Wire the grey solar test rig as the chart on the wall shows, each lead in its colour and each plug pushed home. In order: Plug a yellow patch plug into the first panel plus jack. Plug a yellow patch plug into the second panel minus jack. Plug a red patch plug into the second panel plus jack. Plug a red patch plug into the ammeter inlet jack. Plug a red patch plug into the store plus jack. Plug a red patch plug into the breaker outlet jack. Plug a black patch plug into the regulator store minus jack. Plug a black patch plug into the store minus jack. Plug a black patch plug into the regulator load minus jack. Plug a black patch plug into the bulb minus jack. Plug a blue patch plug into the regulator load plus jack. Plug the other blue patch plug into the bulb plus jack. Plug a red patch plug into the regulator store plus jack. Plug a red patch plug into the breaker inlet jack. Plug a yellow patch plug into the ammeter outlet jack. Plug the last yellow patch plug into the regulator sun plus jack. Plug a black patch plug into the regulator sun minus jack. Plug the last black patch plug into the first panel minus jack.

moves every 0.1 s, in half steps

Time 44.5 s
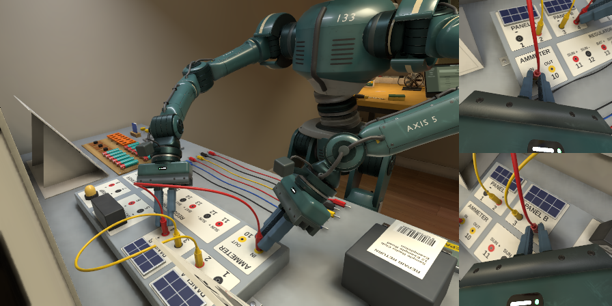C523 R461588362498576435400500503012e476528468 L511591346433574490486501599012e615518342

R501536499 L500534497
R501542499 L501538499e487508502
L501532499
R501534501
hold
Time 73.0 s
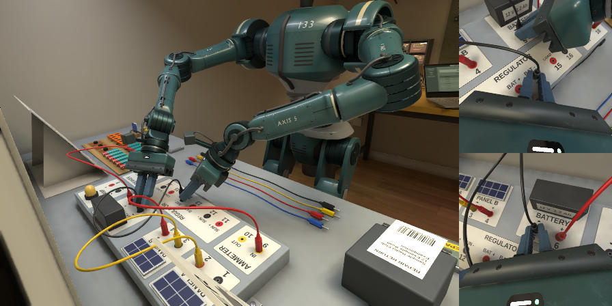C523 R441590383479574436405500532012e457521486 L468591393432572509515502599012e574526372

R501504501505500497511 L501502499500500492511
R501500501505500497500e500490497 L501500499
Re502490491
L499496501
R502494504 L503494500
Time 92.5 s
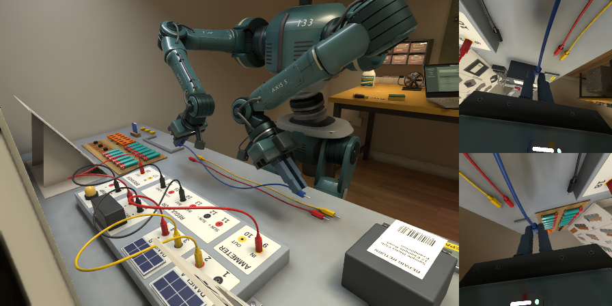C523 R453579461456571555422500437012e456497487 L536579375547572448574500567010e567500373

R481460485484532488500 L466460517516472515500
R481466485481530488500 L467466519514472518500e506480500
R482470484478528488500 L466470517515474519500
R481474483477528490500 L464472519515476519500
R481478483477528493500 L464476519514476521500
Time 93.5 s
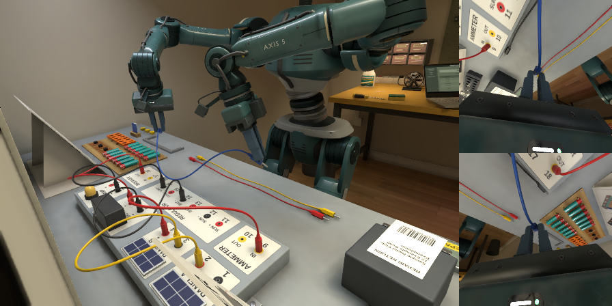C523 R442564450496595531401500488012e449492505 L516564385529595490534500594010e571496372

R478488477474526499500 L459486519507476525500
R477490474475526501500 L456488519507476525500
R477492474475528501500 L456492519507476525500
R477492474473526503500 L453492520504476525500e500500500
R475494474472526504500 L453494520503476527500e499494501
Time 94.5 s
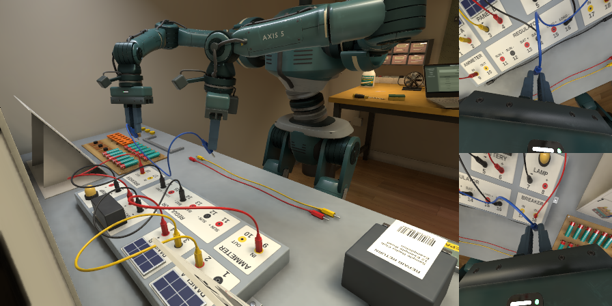C523 R427560435493597479405500531012e446494518 L488561395478597499496500600010e571498371

R461510465465502512500e496518526 L437510519498498538500
R463516464462500512500e496524523 L437516516498500538500
R461520462462498512500 L436520518498500538500
R460532461465498512500 L432534519499500537500
R455546457468498512500 L427550521499500534500
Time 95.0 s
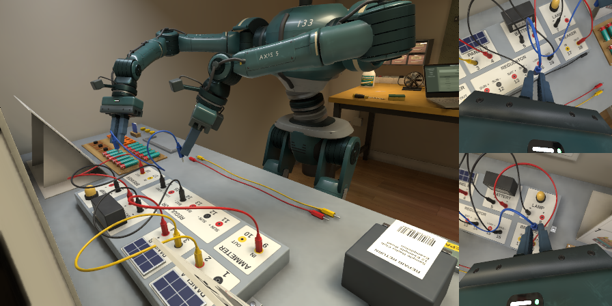C523 R416564425482584448405500532012e445501523 L470566400445584497495500600010e568506372

R460562464476500508500 L436564518500500524500
R472570475489500503500 L454570512499500513500
R484564485496500502500 L475566507e474540520
R493550493 L489552503e485526514
R499532499 L497534500e493516507
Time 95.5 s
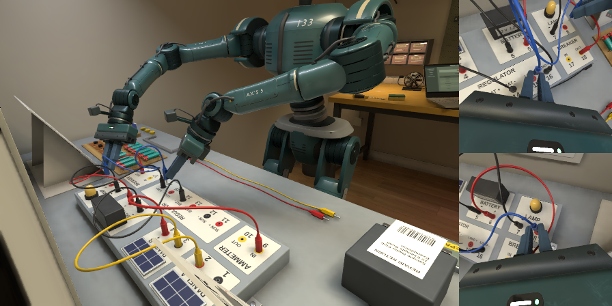C523 R409581419479576439405499532012e446513518 L459583404436576497495500600010e560518377

R500514500
R500504500
hold
hold
hold
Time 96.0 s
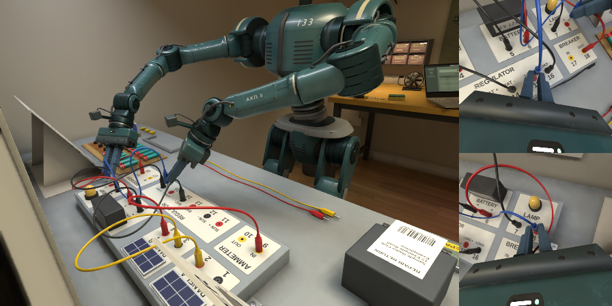C523 R409583419479576439405499532012e446514517 L459584404436577497495500600010e560519377

hold
hold
hold
R501502501501500499500 L500508500
R504506501501500496500 L503516500501500499500
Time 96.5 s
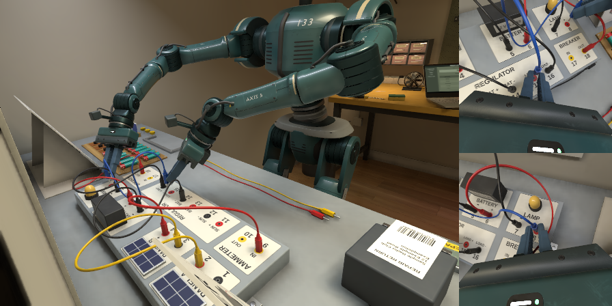C523 R409583419479577439405499532012e446514517 L459585403436577497495500600010e560519377

R504508501 L503518500
R501510501501500499500 L501518499
R500514500 L500520500
R500520500 L501522501
R500516500 L501522501500500497500
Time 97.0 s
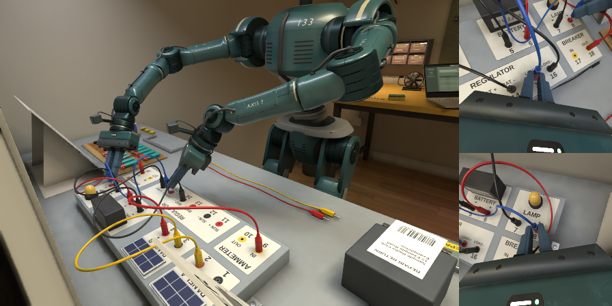C523 R409586419480577440405501532012e446516516 L459588403435576497495500600010e560522378

hold
hold
hold
L504514501
L504504501
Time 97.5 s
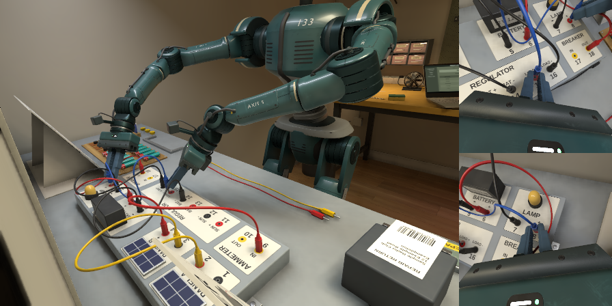C523 R409586419480577440405500532012e446516516 L459588403435576497495500600010e560522378

L501496501
L500488500
L500488500
hold
hold
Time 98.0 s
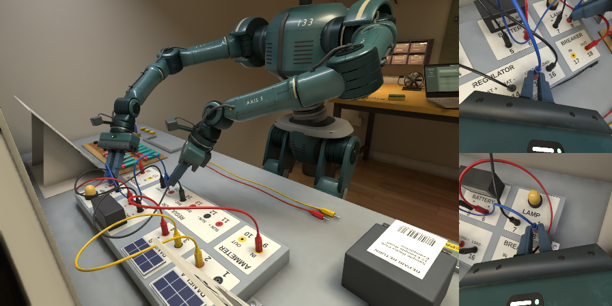C523 R409587419480577440405501532012e446516516 L459587403437577497495499600010e560521377

hold
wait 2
L499506499503500497500
L497512500503500494500
L499518501
L500522500
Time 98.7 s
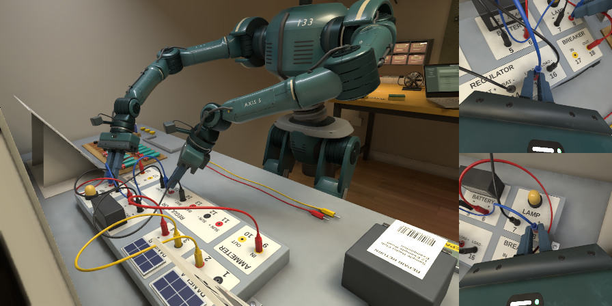C523 R409587419480577440405501532012e446516516 L459588403438578498495499600010e559521378

L503522500
hold
hold
L503512500
L503504500
L503496500e494488500
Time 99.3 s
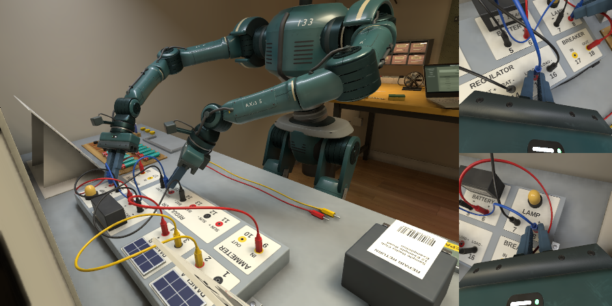C523 R409587419480577440405501532012e446516516 L459588403438578498495498600010e560521378

L503488500e496486499
Le500486497
L500494500
hold
hold
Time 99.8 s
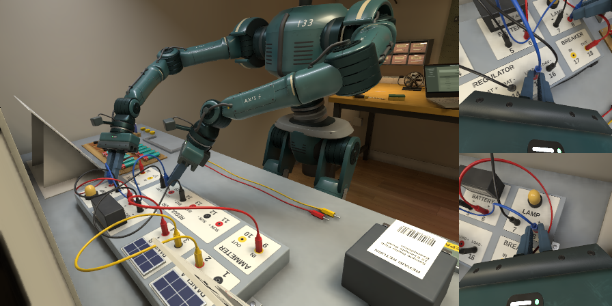C523 R409587419480577440405501532012e446517516 L459586403439579498495498600010e559519378

hold
L499508499500500506500
L497514500499500510500
L500520500499500507500
L500522500
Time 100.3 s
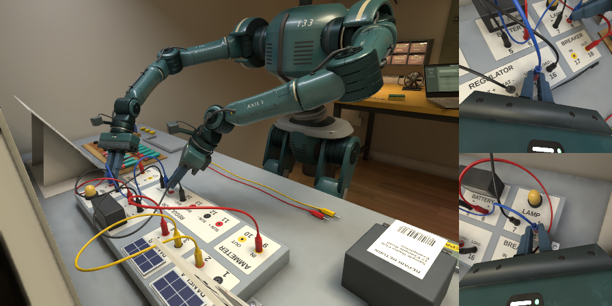C523 R409587419480577440405500532012e446517516 L459588404434575498495499600010e560522378

L503520500500500500500
hold
hold
L504512498
L506502500
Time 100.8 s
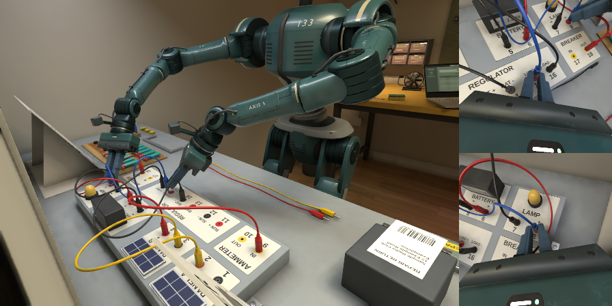C523 R409587419480577440405500532012e446517516 L459588404433575498495499600010e561523377

L507498501
L507494501
L506494500
hold
hold
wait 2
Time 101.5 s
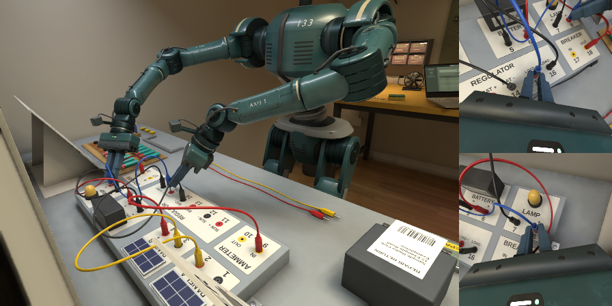C523 R409587419480577440405501532012e446517516 L460588404435576498495499600010e562521377

L501502501500500503500
L501502501500500506500
L503506500
L501510499
L500514500
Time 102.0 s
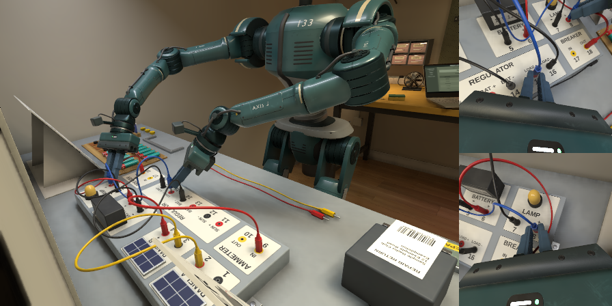C523 R409587419480577440405501532012e446517516 L461589404433574498495499600010e563523377

L500514500
hold
hold
hold
hold
L500508500
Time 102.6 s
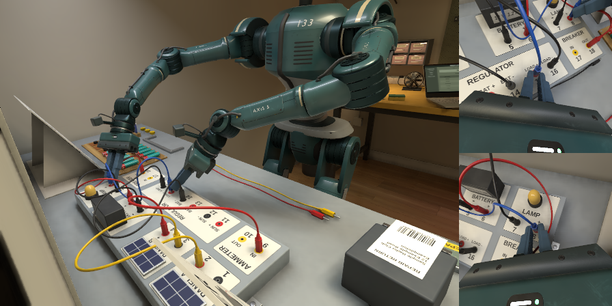C523 R409587419480577440405501532012e446517516 L461590404432574498495499600010e563524377

L500512500
hold
L500508500501500499510
hold
hold
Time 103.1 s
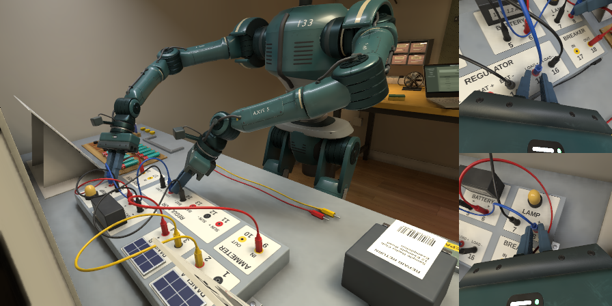C523 R409587419480577440405501532012e446517516 L461592404433574498495498600020e563525377

hold
L499498499
L493496499
L489494501
L492496500
hold
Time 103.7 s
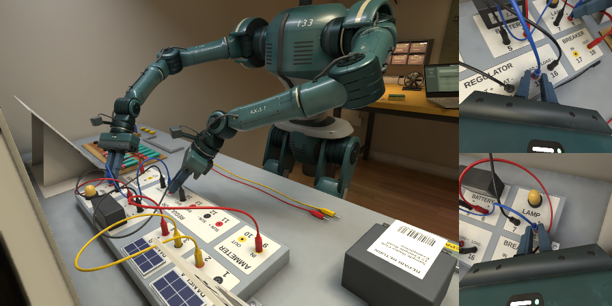C523 R409587419480577440405501532012e446517516 L459591404433574498495498600020e562525378

hold
L500500500500500500480
hold
hold
hold
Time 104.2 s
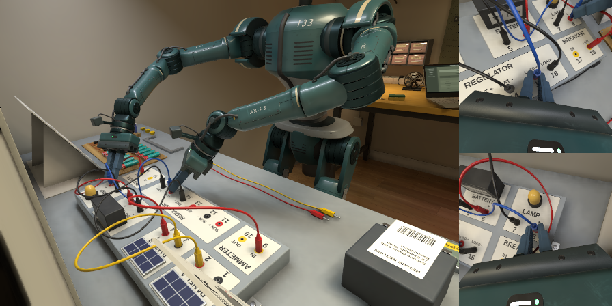C523 R409587419480577440405501532012e446517516 L459591404433574498495498600011e562525378

hold
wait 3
R500508500 L500508500
R500516500 L499514501
R501522499 L499522501
R501526499e502506491 L499528501
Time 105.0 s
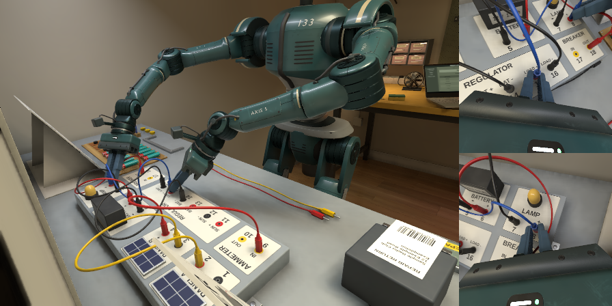C523 R409588419479577439405500533012e446517516 L459591404432573498495499600011e562526378

R501532499e502512489 L499534501501500496500
R501536499e504514490 L499538501503500494500
R501530499e502512489 L500532500
hold
hold
hold
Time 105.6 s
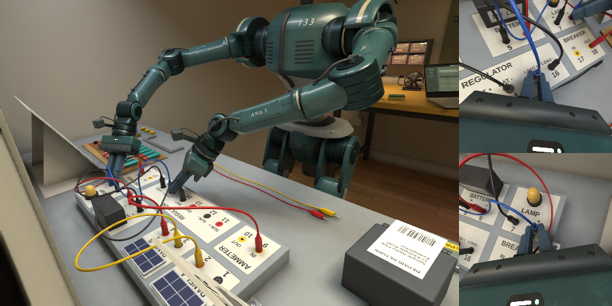C523 R409589419479576438405500533012e446518515 L459592404432573498495499600011e561526378

R500514500 L500516500
R500502500504500496511 L499504501503500494512
R500500500 L500500500
L500500500
hold
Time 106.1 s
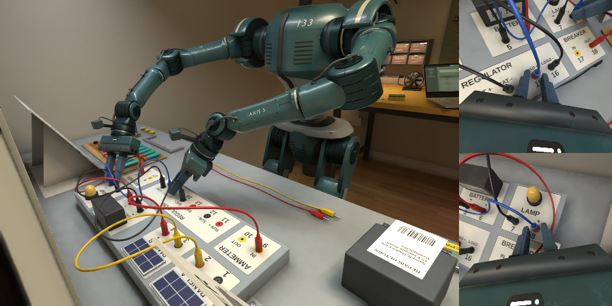C523 R409589419481577440405501532023e446518516 L459592404434575498495498600023e561526378

R501492501 L503496500
R506468514 L517470499e513476485
R513442530501500501500 L537442498e530460473
R524426543506498500500 L556426494498502496500e544448467
R534426549511494497500 L569426489499506489500e552440466
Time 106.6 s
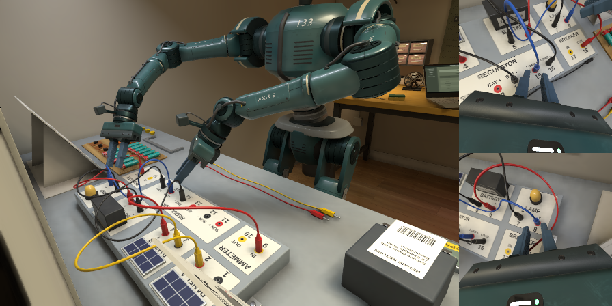C523 R412578425481578441405501532023e445510524 L466582403434575498495498600023e567518373

R540436552518488495500 L574436486502510480500e549434472
R542450552525482493517e500478524 L576448487500514473517e543432479
R541464545531478493500e502468507 L569462486498518469500
R536474538531478493500 L560474487497520468500
R533478532529476494500 L555480487497520468500
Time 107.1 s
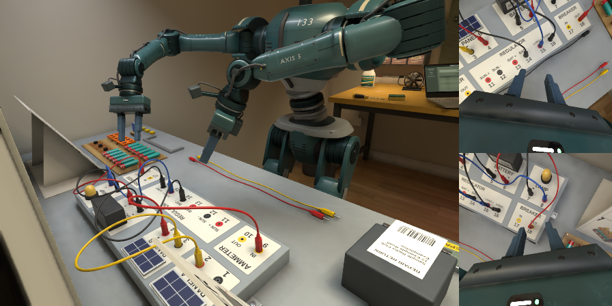C523 R423565437493591458401500516040e445500531 L485568400454589505508499600040e578502368

R533484532531476496500 L552484487497520468500
R531488531532476497500 L552486487494520468500
R533490529531476498500 L553488486493520469500
R533492529530476500500 L553492486493520469500
R533494529530476503500 L553494486491520471500
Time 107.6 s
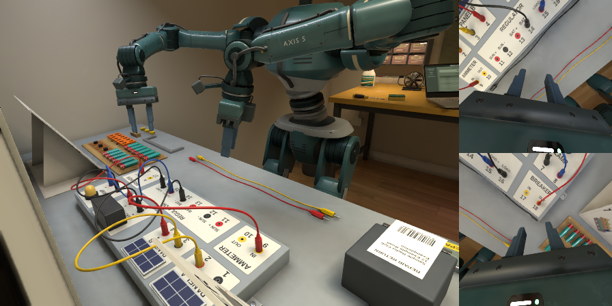C523 R432562445502599485400501493040e445495526 L500564396483598506527499596040e579496368

R531496531531478504500e504478474 L552496487489518471500
R533498529531478504500e506478473 L553496486489518471500e492478506
R533500529530476505500e506482473 L552500484489520471500e492480506
R533504529529476507500 L550502483487520472500
R533506527527478508500 L550504486484518473500
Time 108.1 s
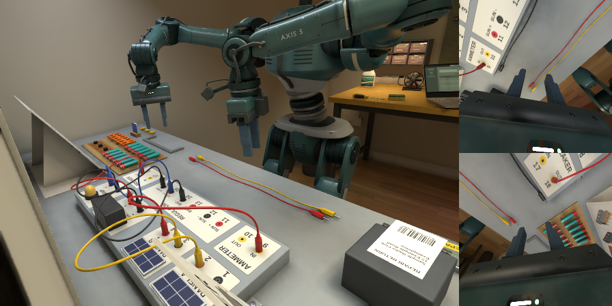C523 R442562454497599513404501471040e447490519 L514564392510599496544499590040e578492370

R533506527529478510500 L549506485483518474500
R530508527528476511500 L549508485483520474500
R530510524528476511500 L547510486483520474500
R530512524526478513500 L546512485482518475500
R530516524526478516500 L543514485480518474500
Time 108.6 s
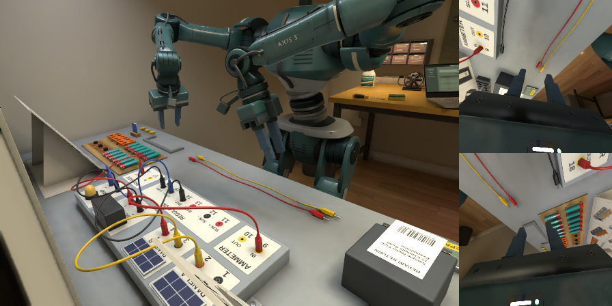C523 R450564461481591535413500451040e449489510 L528566388531592477559500580040e575490371

R528518523526476516500 L542516486479518476500e478494510
R525520520524476516500 L540520488480518477500e478496510
R525522520522476517500e517500448 L539522487479518478500
R528526520524476519500 L540526485476520479500
R531538520522476520500 L543538485478520480500
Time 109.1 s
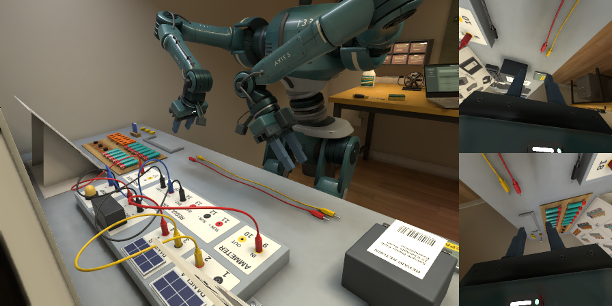C523 R458571467457576548426500433040e453489497 L539572384544576453573501568040e568491374

R532550521519478520500 L545550486479518481500
R526562518514484515500 L539560487482512487500
R522570514507490507500 L532568488488508492500
R513562509503496503500 L519560493496504496500
R507544504 L507544498
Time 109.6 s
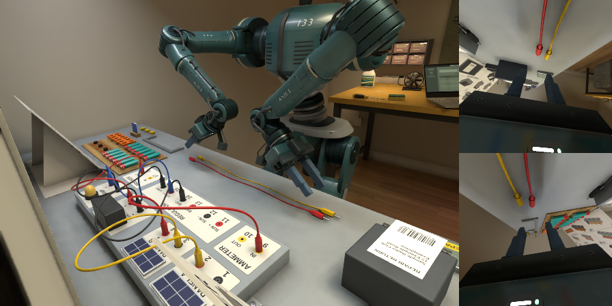C523 R464587472442564550435501424040e457502484 L548587381546564439580500560040e563502375

R503524500 L500524500
L500508500
hold
hold
L500500500
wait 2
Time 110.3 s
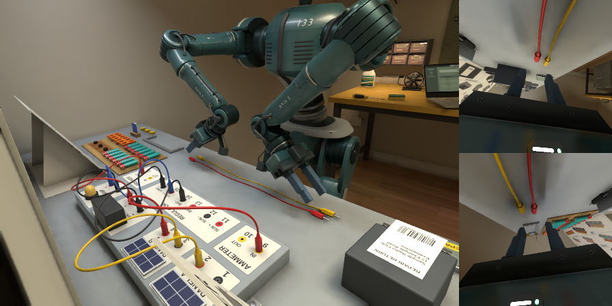C523 R465590472442565550435500424040e458504484 L549590381546564439580500560040e562504375

R495512503500508500480 L501512496500500500480
R489526503499518501500 L501524490
R489530503499522501500 L501528490
R493528502500520500500 L500526494e489510503
R497526503e505516494 L501524496500502500500e486512506
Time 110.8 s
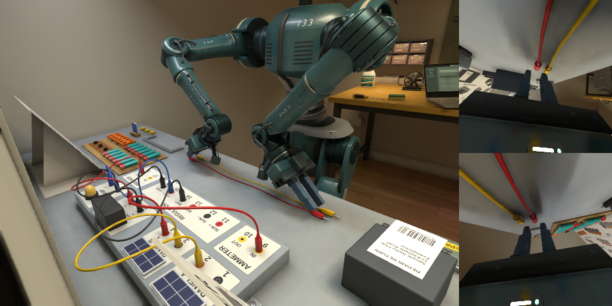C523 R462597472450564558424500435020e457509484 L549597379546564439580500560020e561507375

R497524503 L500522497
R499520501500500500500 L501522499500500500500e504524498
R499516501 L501518499e510524495
R500514503 L501510499
hold
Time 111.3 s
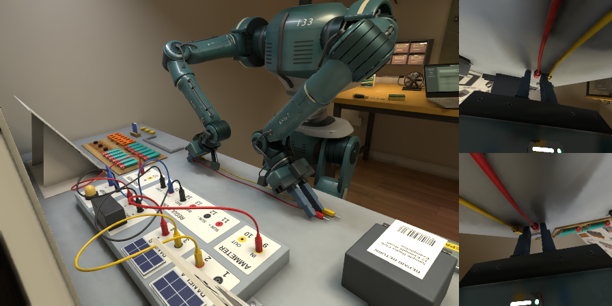C523 R462601473450564558424500435020e458512483 L549600379546564438580500560019e561511376

hold
R500500497500500500480 L503504500500500500480
hold
hold
hold
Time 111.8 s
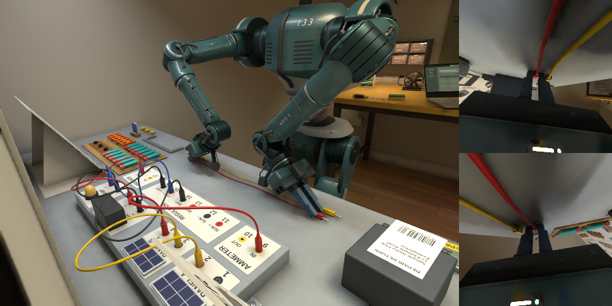C523 R462601473450564558424500435012e458512483 L549601379546564438580500560012e561512376

R499496499 L500496500
R496468496 L493468499
R492434490499502499500 L482434500501498501500
R488414484494510497500 L470414503506492505500
R486410482490520493500 L463410505510484507500
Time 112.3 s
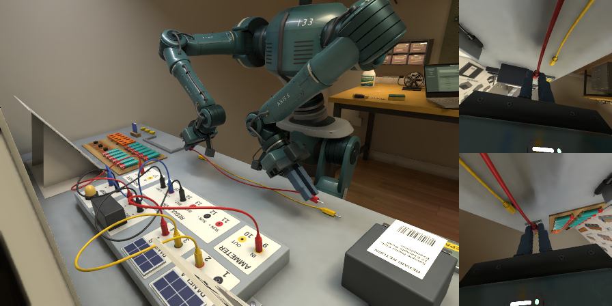C523 R460586470454567558421499439012e456504486 L544586379546567442578500563012e564504374

R486424482487526491500 L463422505513478509500
R488440484484530488500 L466440505515476513500e521458495
R489454482481530488500e488468537 L469454504517476518500
R490462481480528490500 L469462504518474519500
R492468482475528491500 L468468506517476520500
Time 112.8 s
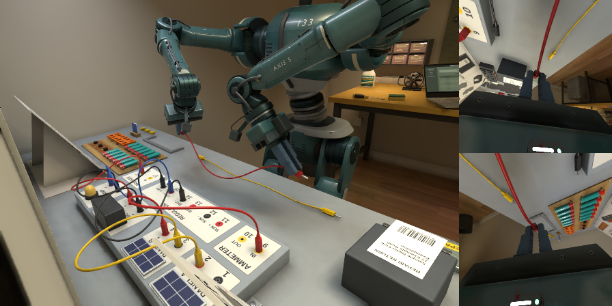C523 R457571464478581554407500462012e452493497 L535572380546581464561500579012e570494372

R492474482473528492500 L468472506515478522500
R490476481474526493500 L468474506515478522500
R490476478474526493500 L466476505514476523500
R490480478473526494500 L465480506513476525500
R490482478471526496500 L464482508513478525500
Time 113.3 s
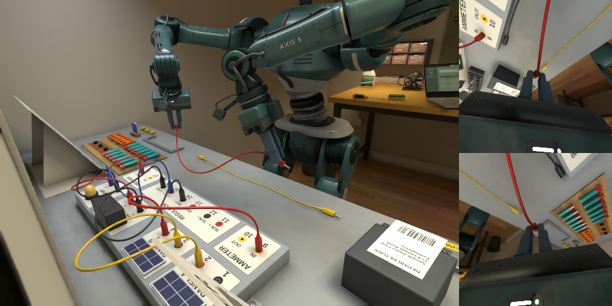C523 R455565459495594535401500487012e448491509 L526565382532593485542500591012e577492370

R489484477473526497500 L462482506513478525500
R490484475473526500500 L462484506510478525500
R490486472472526502500e497494530 L461488505509478526500
R489488474472526502500e497496530 L459490506508478526500
R489492474473526503500e497500530 L458490508507478528500
